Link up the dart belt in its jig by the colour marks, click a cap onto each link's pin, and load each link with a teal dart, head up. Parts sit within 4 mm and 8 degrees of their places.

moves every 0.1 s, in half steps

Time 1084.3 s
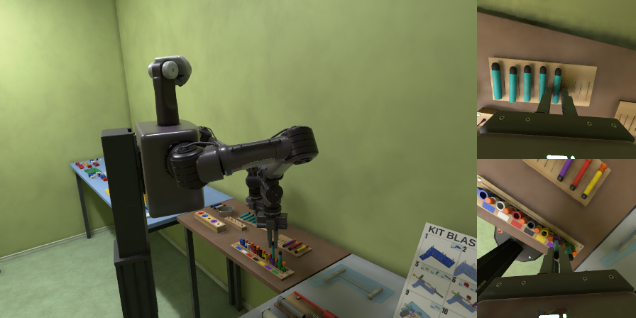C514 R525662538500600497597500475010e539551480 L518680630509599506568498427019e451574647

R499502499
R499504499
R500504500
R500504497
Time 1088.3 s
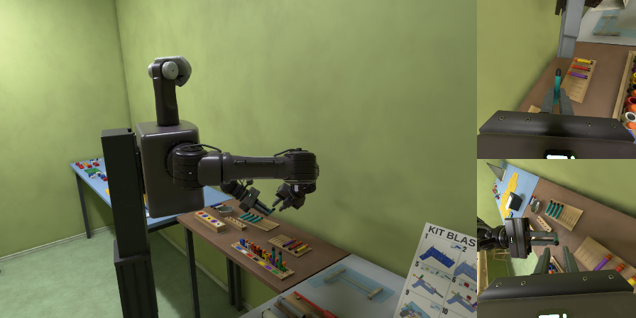C514 R535643588452567557579561495025e539567480 L527654598579559483456535417010e424571652

L501494486503512492500
L499498496501504499500
hold
hold
hold
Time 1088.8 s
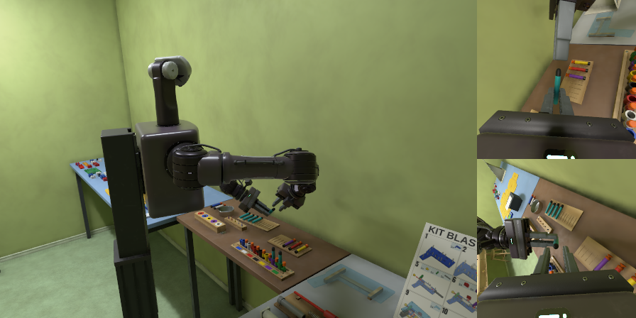C514 R534643588453567557580560495025e539567480 L527654597579558481454536419010e424571652

hold
R493504504501500499500
R487512509
R482520516500500497500
R481522520499502496500
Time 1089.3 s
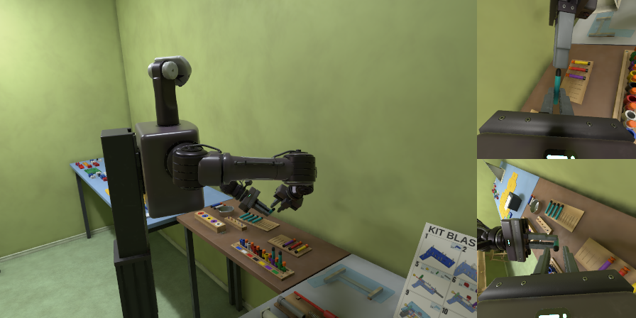C514 R532645590453568557580559495025e539569482 L527654597579558481454536419010e424571652

R482520516497502497500
R485514511497500497497
R493506504500500497496
L499498496
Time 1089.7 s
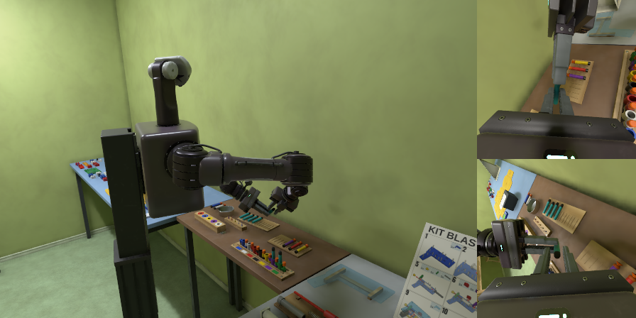C514 R530649594455569556582558494025e538571485 L527654597579558481454536419010e424571652

hold
R497498497500500500497
hold
R499498499500500500497
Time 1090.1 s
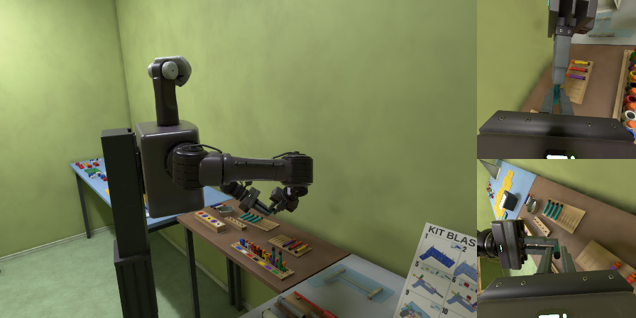C514 R529649594455569557582558494018e538571485 L527654597579558481454536419010e424571652

hold
R497498497500500500497
hold
R497498497500500500497
